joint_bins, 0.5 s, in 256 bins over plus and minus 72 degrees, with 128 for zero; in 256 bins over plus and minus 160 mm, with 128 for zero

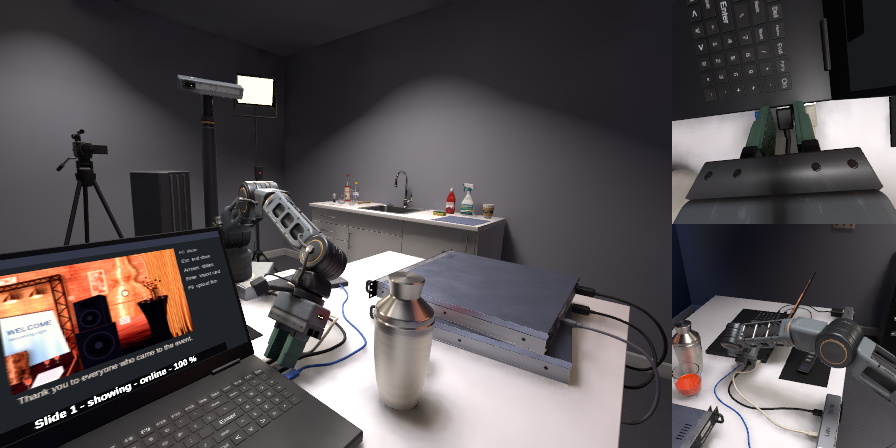R joints 58 57 53 -37 65 -90, 313 -595 962, -38 -41 -83, -73 68 -1, 25. Torso joints 493. Camera 381 -1118 1293, 4 98 -18, 100 -4 3

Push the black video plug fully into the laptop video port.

123 117 131 130 138 126 202 128
